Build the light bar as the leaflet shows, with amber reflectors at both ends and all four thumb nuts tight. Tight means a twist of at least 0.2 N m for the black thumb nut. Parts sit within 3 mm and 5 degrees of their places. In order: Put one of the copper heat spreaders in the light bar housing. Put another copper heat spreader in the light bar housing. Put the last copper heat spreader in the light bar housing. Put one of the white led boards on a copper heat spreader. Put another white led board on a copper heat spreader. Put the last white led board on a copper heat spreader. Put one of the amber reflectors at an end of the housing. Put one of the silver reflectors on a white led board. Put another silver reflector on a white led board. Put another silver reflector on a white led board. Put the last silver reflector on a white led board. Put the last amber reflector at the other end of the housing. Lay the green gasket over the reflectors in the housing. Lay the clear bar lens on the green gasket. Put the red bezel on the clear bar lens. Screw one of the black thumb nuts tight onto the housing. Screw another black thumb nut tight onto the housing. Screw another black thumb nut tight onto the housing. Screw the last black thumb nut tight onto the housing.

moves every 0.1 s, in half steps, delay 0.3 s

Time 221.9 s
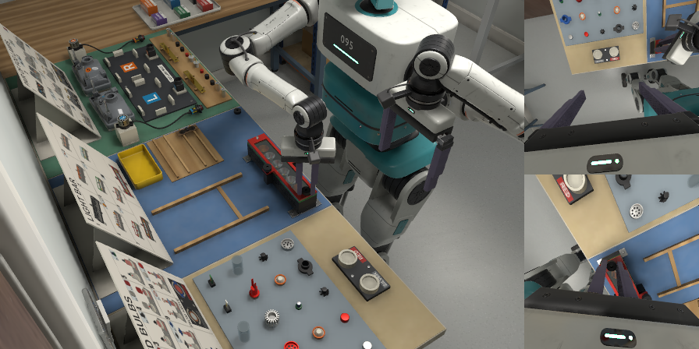C546 R523754481501600500404501528023e480690543 L571694443500600500449500586128e634661420

R500500500502588500500
R500500500502590500500
R500500500500590500500
R500500500500590502500
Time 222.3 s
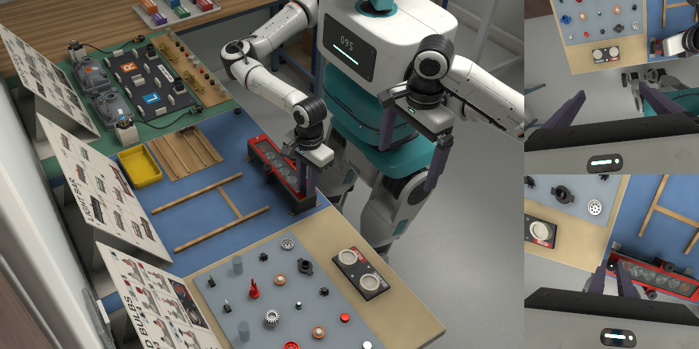C546 R523754481501600500446500584023e481693543 L571694443500600500449500586128e634661420

R500500500502590500490
R500500500502570500500
R500500500500534500500
hold
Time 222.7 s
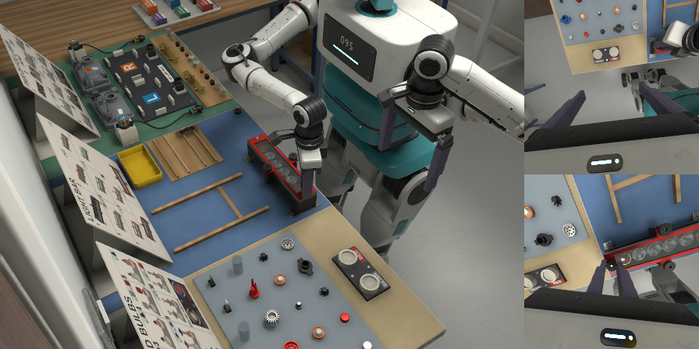C546 R524754481500600500510500600025e482695543 L571694443500600500449500586128e634661420

hold
R500500500500500500500
hold
hold
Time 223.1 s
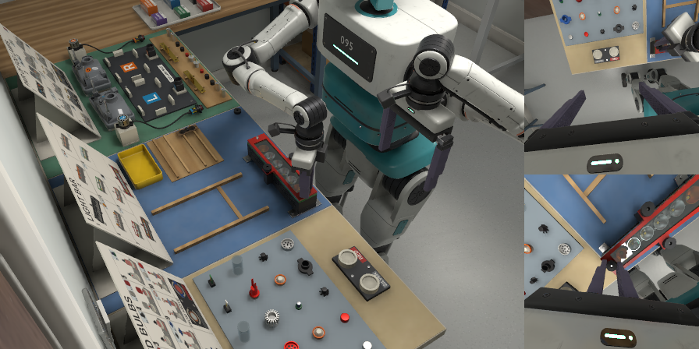C546 R523754481500600500533500594024e482696543 L571694443500600500449500586128e634661420

R500500500500500500510
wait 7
R496484502500490500500
R492452505500474500500e488460499
R474438521500448502500e471444515
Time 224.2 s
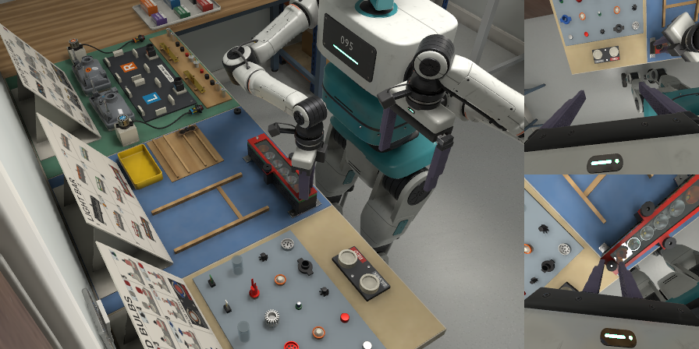C546 R523754481500600500533500594034e482696543 L571694443500600500449500586128e634661420

R448448543500420500503e453454547
R430470561500402498500
R421494568500394500500
R424518566502396500500
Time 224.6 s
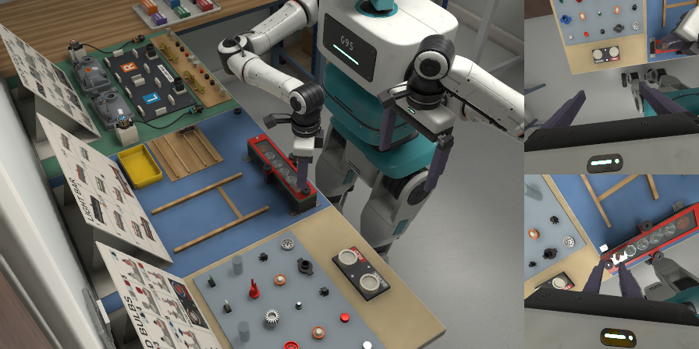C546 R517743486500600500495500600034e476687548 L571694443500600500449500586128e634661420

R432538559502406500500
R452550543502432500500
R478552522500464500500
R494538505500486502500
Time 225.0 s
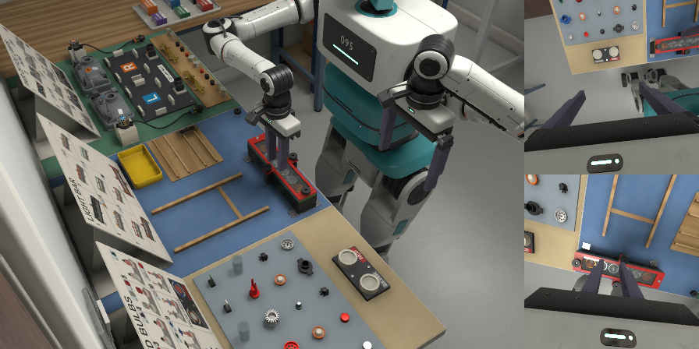C546 R501746500500600500428500569037e466687566 L571694443500600500449500586128e634661420

hold
R500502498500500500478
hold
hold
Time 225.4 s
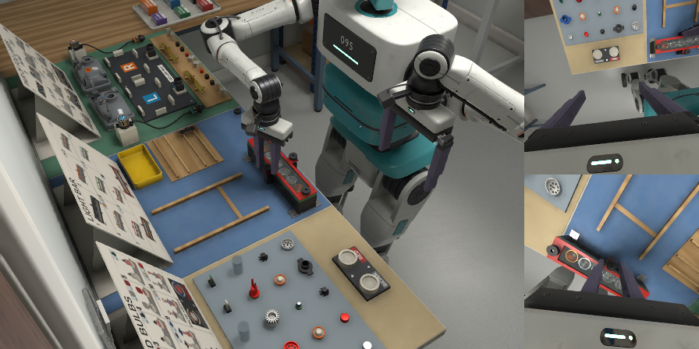C546 R498754503500600500417500556037e465690570 L571694443500600500449500586128e634661420

hold
hold
hold
hold
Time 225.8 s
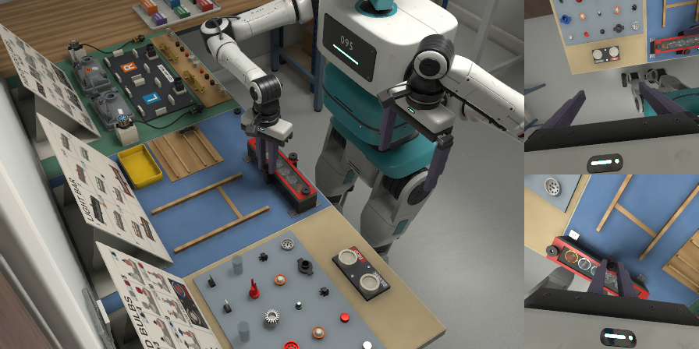C546 R498754503500600500417500556023e465690570 L571694443500600500449500586128e634661420

hold
R500500500500542500500
R500500500500578500500
R502500500500560500500
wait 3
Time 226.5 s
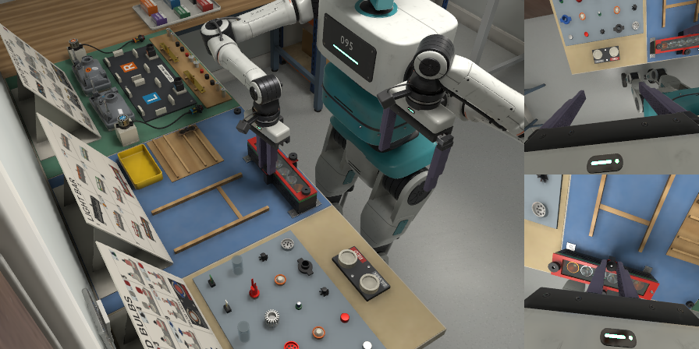C546 R498754503500600500443500582025e466691570 L571694443500600500449500586128e634661420

R500500500500500500510
R500500500500500500509
hold
hold
R498482504500494500500
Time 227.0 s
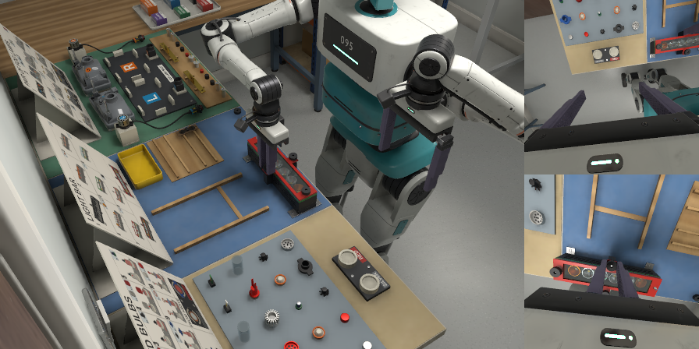C546 R498754503500600500444500583033e466691570 L571694443500600500449500586128e634661420

R497452508500484500500
R489436533500466500503
R479444572500448500500
R469468606500434498500
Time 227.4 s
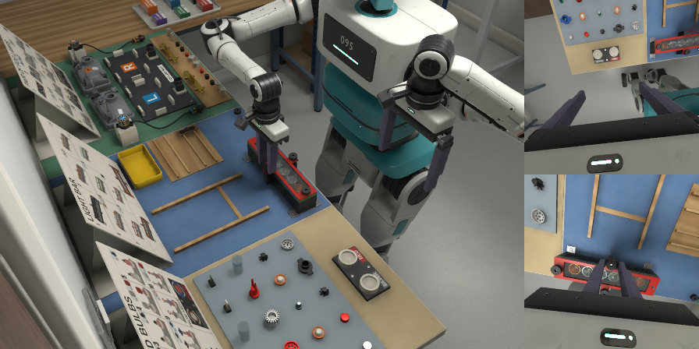C546 R498749504500600500440500580033e465689571 L571694443500600500449500586128e634661420

R464498622502422498500
R463520626502414500500
R465532626502408500500
R465538626502406500500
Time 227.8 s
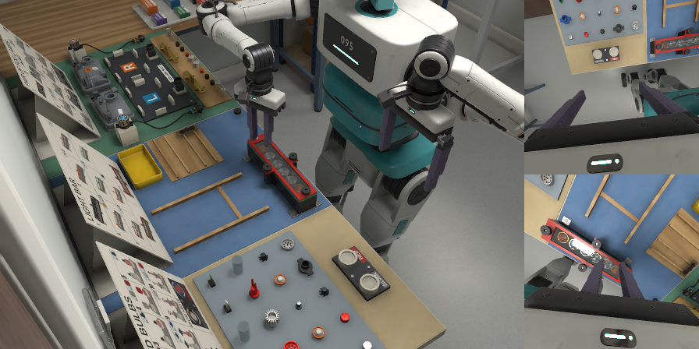C546 R492741524500600499410500543036e461685592 L571694443500600500449500586128e634661420

R464540624502408500500
R464540624502410500500
R464538624502412500500
R464538620502418500500
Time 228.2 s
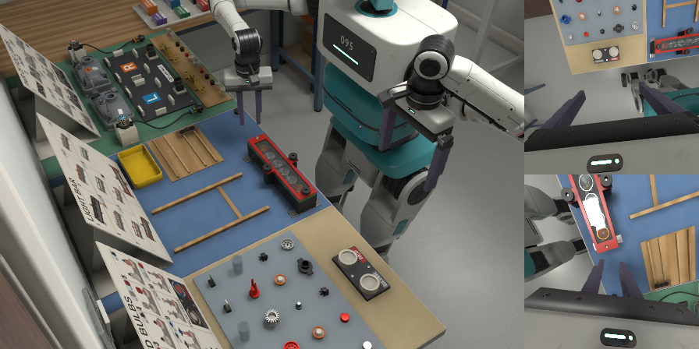C546 R484749551500600499403500475036e469685625 L571694443500600500449500586128e634661420

R467540614502428500500
R473540593502446502500
R482538558500466502500
R491530527500482500500
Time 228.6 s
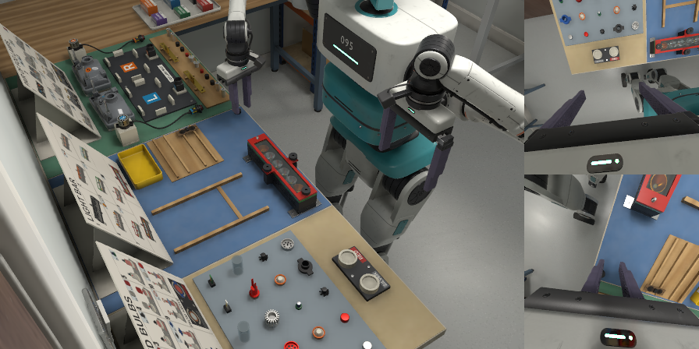C546 R477758578501600500434500425036e488680651 L571694443500600500449500586128e634661420

R497514508502492500500
hold
hold
hold
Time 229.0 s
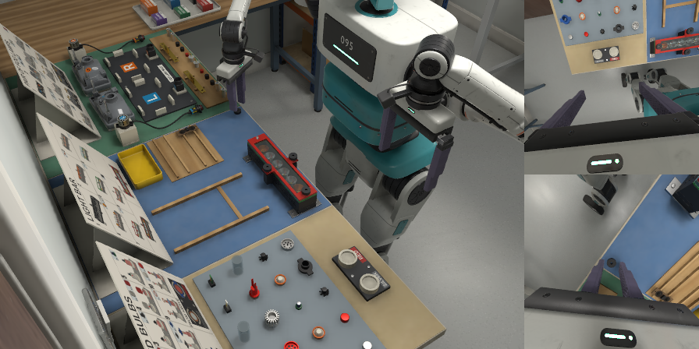C546 R474764586500600500448500414036e494677656 L571694443500600500449500586128e634661420

R498518500
R498534500
R498530500
R500518500
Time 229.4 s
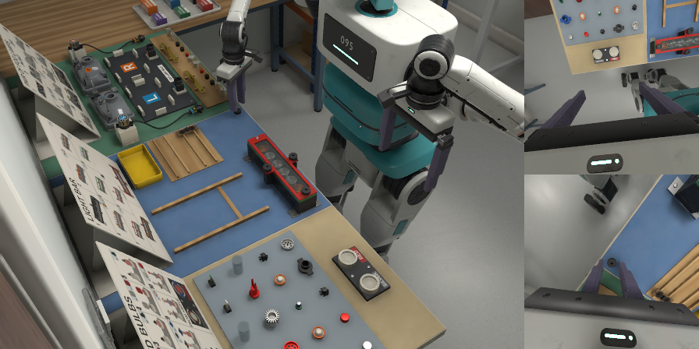C546 R474765586500600500448500414036e493678655 L571694443500600500449500586128e634661420

R500508500
R500504500500500500481
hold
R500500500
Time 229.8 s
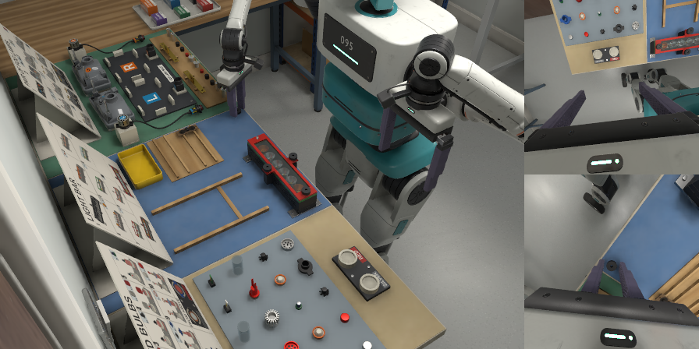C546 R474770586500600500448501414036e492679655 L571694443500600500449500586128e634661420

hold
hold
hold
R500494500
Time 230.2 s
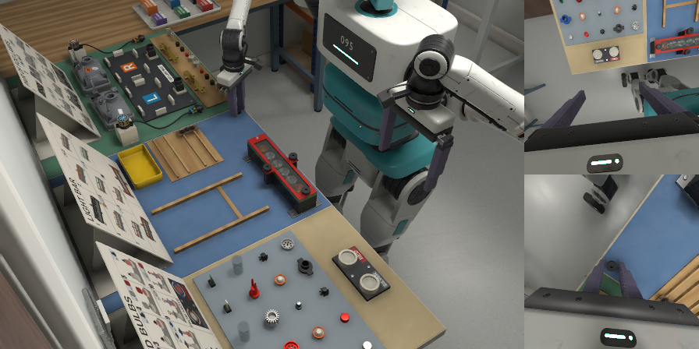C546 R474770586500600500448501414023e492679654 L571694443500600500449500586128e634661420

R500472500500500500491
R500446498500496500500
R505430487500476500500
R511426471500452500500
R519438446500426500500
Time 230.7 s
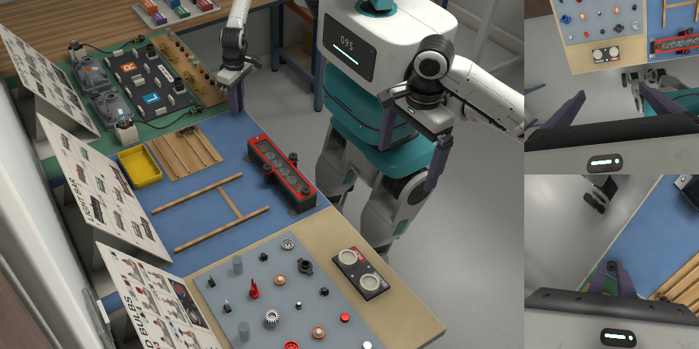C546 R474766586500600500449500414023e493678656 L571694443500600500449500586128e634661420

R527454425500408500500e436516444
R530470417500400500500e426514425
R528482417500398500500
R528488419500398498500
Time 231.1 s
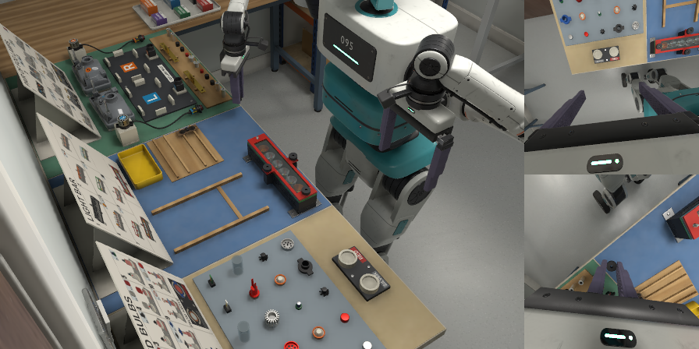C546 R477751577500600500489500401023e486679649 L571694443500600500449500586128e634661420

R528488419500400498500
R528488419500400500500
R530490417498402500500
R527498415498408500500
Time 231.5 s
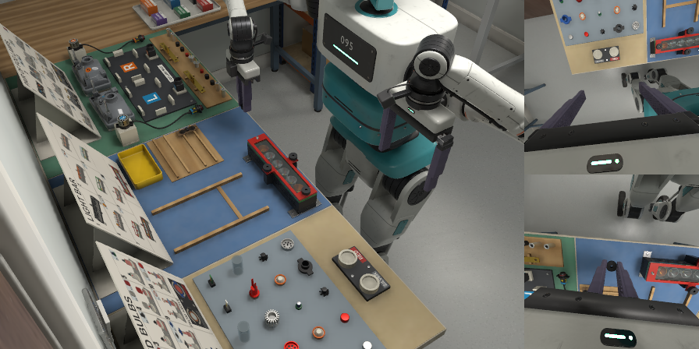C546 R483747559500600500562500421023e471682631 L571694443500600500449500586128e634661420

R526508421498420500500e474504406
R519520448500444500500
R509528475498468500500
R503522492498486500500
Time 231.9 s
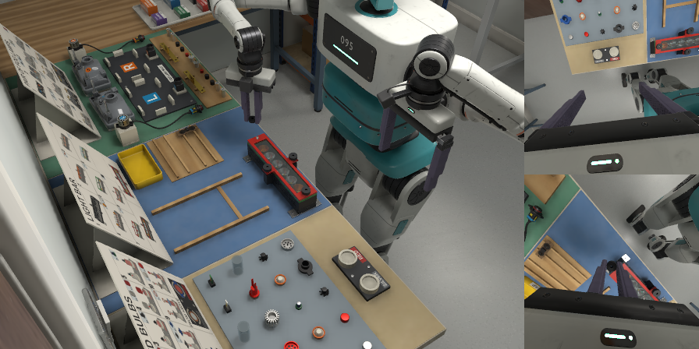C546 R489746541500600500598500481023e463684609 L571694443500600500449500586128e634661420

R500510498
hold
hold
hold
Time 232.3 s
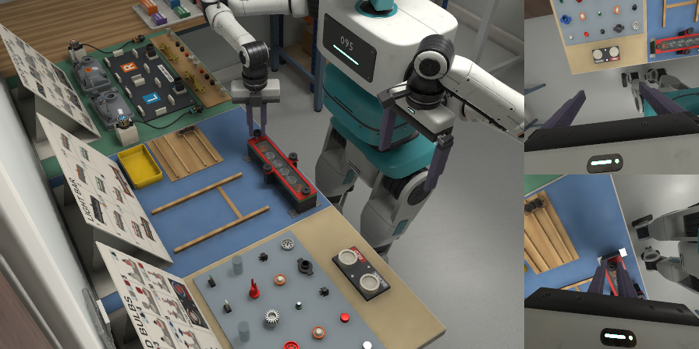C546 R491751535500600500600500503023e463686605 L571694443500600500449500586128e634661420

hold
R500504502
R502506504
R502508504
R500508500
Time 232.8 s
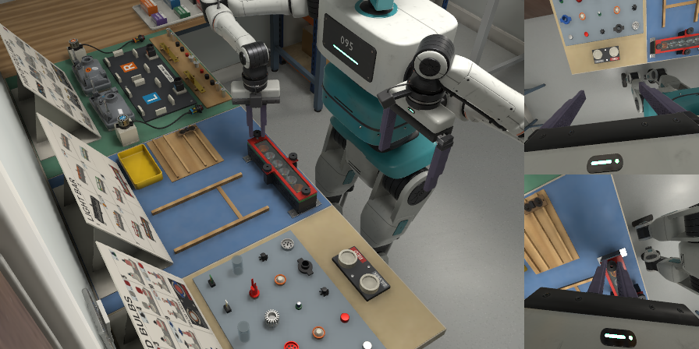C546 R491751535500600500600500503023e463687605 L571694443500600500449500586128e634661420

R500508500
R500508500
R500508500
R502510502
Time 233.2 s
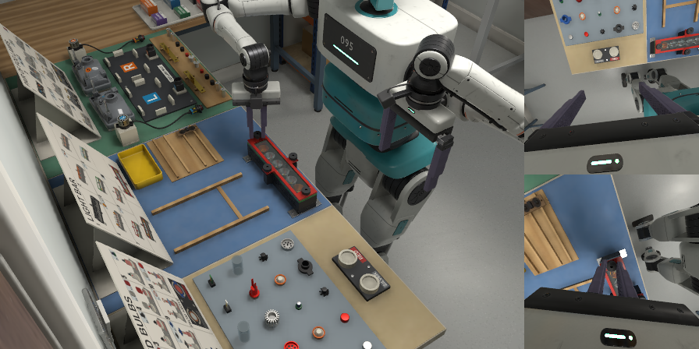C546 R491753536500600500600500503023e463687605 L571694443500600500449500586128e634661420

hold
R500500500
hold
hold
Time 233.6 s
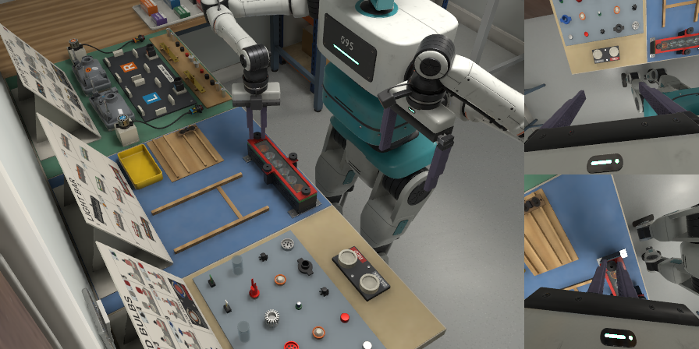C546 R491753536499600500600501503023e463687605 L571694443500600500449500586128e634661420

hold
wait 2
R502500502500550498500
R502500502500600498500
R502500502500616498500
